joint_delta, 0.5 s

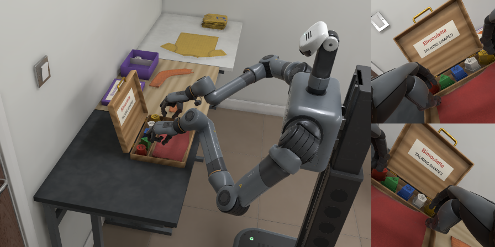R joints 38 66 -57 116 20 -53 72, 618 -178 79, 23 5 -97, 97 8 23, 24, tips 17 27 123, 25 67 125, 6 67 125, -13 40 67. L joints 30 21 -47 105 -7 -79 69, 603 14 78, 26 -10 -96, -96 -13 -25, 29, tips 17 -24 124, 26 -70 125, 6 -70 125, -13 -40 66. Torso joints 587. Base. Camera 181 1256 1102, 20 -79 -58, -96 -28 5

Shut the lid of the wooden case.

R491639520514635573445501t500500500i500500500m500499500r500500500 L646452558435586415438504t500503500i501497500m500498500r500500499 B500500500
